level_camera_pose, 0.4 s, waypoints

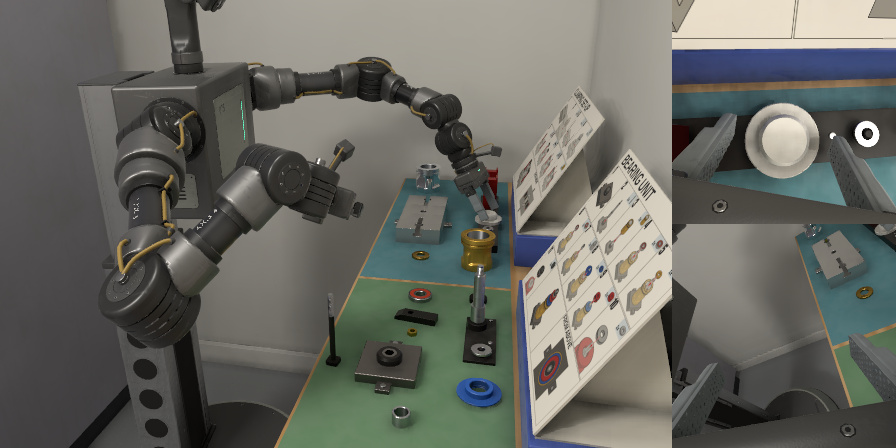R -30 364 1015, 8 42 91, 93 28 -22, 110. L 379 559 1441, 43 87 -25, -50 0 -87, 82. Base. Camera 608, -1 37 93, 100 4 0
R492591504508542591593528478110 L595640610543587475450500413082 B500500500

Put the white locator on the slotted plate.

L595643610543587475450500413082
